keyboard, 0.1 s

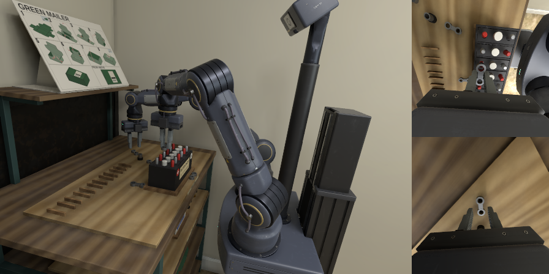R -305 394 1076, 1 100 0, 79 0 61, 34. L -124 300 854, 0 100 0, 98 0 -21, 15. Base. Camera 449, 3 29 96, 100 -10 0

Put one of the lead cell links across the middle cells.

R> f4 L> f1 x8
